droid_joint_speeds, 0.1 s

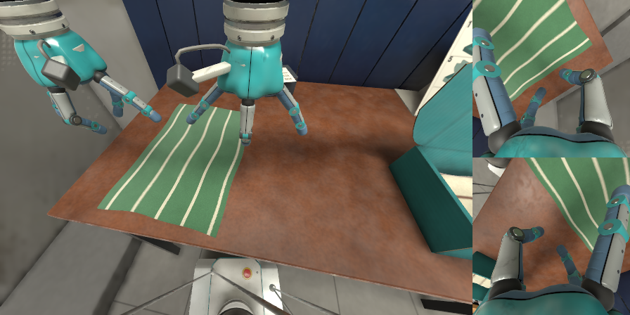R joints 66 21 -71 103 68 -94 98, 349 -18 175, 1 0 -100, 99 -12 1, 32, tips 0 -24 123, 94 0 110, 0 22 123, -88 0 115. L joints 71 60 -85 117 -101 72 -114, 381 232 170, -1 0 -100, -99 12 1, 33, tips 0 25 123, 94 0 110, 0 -21 123, -88 0 115. Torso joints 565. Base. Head 0 52. Camera 148 1 352, 62 0 -79, 0 -100 0

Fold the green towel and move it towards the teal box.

[-0.05, -0.15, -0.07, -0.38, -0.14, 0.13, -0.04, 0.83, 0.000, 0.045, -0.010, -0.033, 0.000, 0.017, 0.000, -0.060, -0.020, 0.024, 0.000, 0.026, -0.09, -0.17, -0.03, -0.41, -0.05, -0.13, -0.41, 0.78, 0.000, 0.018, -0.010, -0.006, 0.000, 0.013, 0.000, 0.041, -0.013, 0.000, 0.000, 0.000, 0.000, 0.008, 0.001, -0.02, 0.00, 0.00]
